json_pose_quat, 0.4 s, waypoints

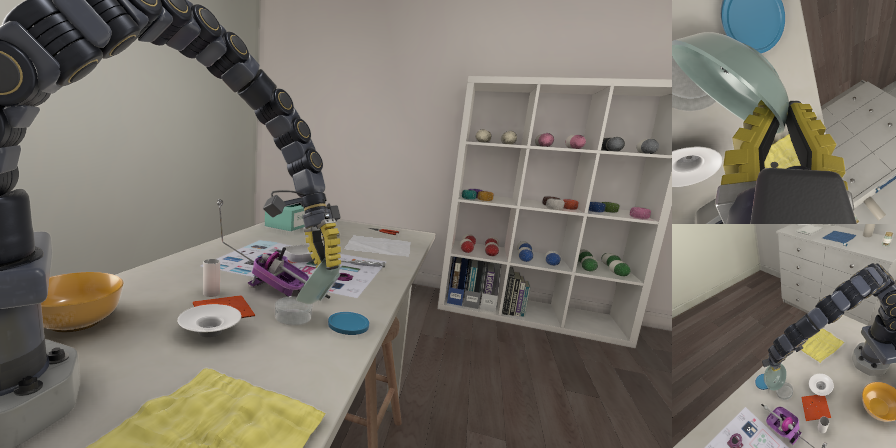R 450 4 869, 7 -44 -90, 17 -88 44, 0. Camera 89 -551 1081, 55 81 -22, 84 -55 7
{"arm": {"position": [0.450, 0.004, 0.869], "rotation": [0.227, 0.970, 0.091, 0.013], "gripper": 0.000}}

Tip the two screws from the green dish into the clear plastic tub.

{"arm": {"position": [0.436, 0.027, 0.874], "rotation": [0.340, 0.929, 0.112, 0.097]}}
